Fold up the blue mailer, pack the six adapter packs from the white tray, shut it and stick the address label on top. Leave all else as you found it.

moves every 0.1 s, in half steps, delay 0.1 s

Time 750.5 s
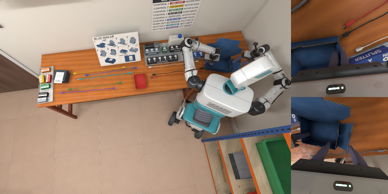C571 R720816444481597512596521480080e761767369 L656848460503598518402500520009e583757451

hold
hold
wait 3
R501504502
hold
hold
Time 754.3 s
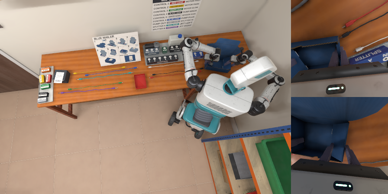C571 R706839450492598520597512480050e755774376 L656848460503598518402500520009e583757451

R517510500504500485530
R532516499510496470500
R534508505519472461500
R533496511521446455500
R519488519521432450500
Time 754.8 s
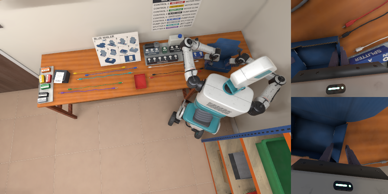C571 R712841451510595530599491494056e756773375 L656848460503598518402500520009e583757451

R503486525514428448500
R497484530503424440500e473464524
R494484532494422438500e466454528
R492492526485432446500
R491500519480448453503
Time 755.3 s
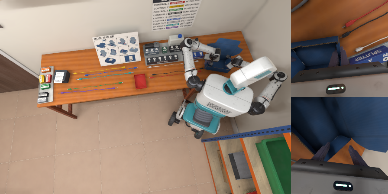C571 R711836458529582549557444560080e749762380 L656848460504598518402500520009e583758451

R501508512481478454500
R509512506489504458500
R514514502497510472500
R519518499503508483500
R519524499501506484500
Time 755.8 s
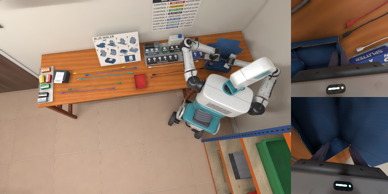C571 R711836460543577548538437568083e740760387 L657848460504598518402500521009e583758451

R519524496499504481500
hold
hold
hold
hold
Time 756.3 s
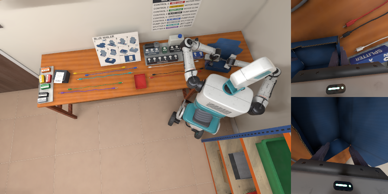C571 R711837460542577548538437568083e740761387 L657848460504598519402500521009e583757451

hold
hold
hold
hold
hold
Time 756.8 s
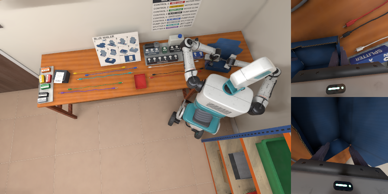C571 R711837460542577548538437568083e740761387 L657848460504598519402500521009e583757451

hold
hold
R516510498
R517504500
R517500500
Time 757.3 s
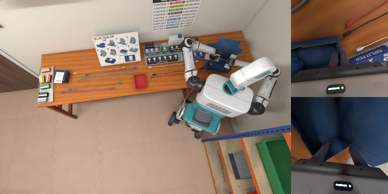C571 R711837460542577548537437568084e740760387 L657848460504598519402500521009e583758451

R516500498
R516502498
hold
hold
hold
